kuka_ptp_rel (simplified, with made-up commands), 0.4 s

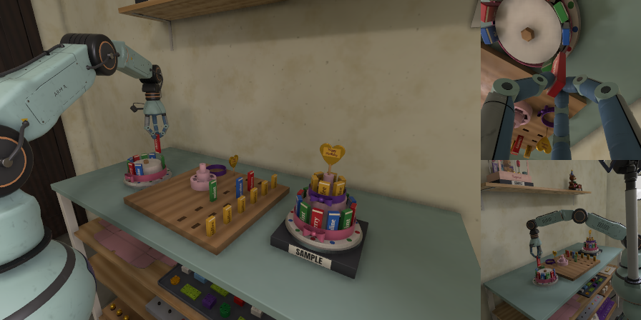R joints -28 52 48 -3 78 29, 581 305 1032, -3 -4 -100, 100 0 -3, 6, tips 0 -16 146, 5 5 144, -7 5 143. Torso joints 311. Base. Camera -73 -555 1286, 79 51 -34, 55 -84 0

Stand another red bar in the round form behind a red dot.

PTP_REL {A1 -0.45, A2 1.15, A3 3.10, A4 -1.37, A5 -4.77, A6 -0.37}
GRIP(5.3)
